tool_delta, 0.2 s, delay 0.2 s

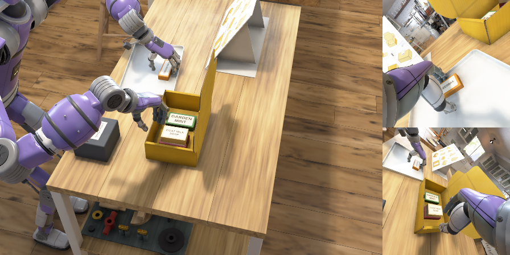R -108 927 900, 16 99 -3, 67 -9 74, 29, tips 15 25 125, 21 69 125, 4 69 126, -12 69 122. L -94 1066 1316, 2 99 10, -98 0 18, 62, tips 15 -8 124, 21 -86 126, 4 -85 125, -13 -86 122. Base. Camera 1088, 1 72 69, 100 -1 0

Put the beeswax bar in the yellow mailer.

R500500500t500500499i500500500r500499500 L500500500500500500485t500492500i500508499m500509500r500509500 B500500500
